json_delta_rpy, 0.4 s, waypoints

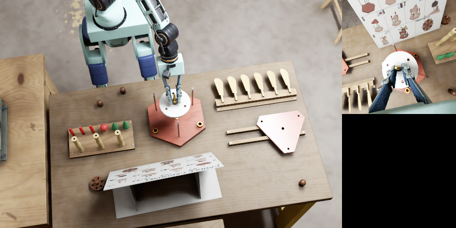R 490 212 185, 44 0 -90, -2 -100 0, 19. Base. Camera 1294 134 1747, -43 3 -90, 16 99 -4

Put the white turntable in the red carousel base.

{"arm": {"position": {"x": -0.4, "y": -0.6, "z": -70.7}, "rotation": {"roll": 0.1, "pitch": -0.1, "yaw": 0.1}, "grip": 0.00}}
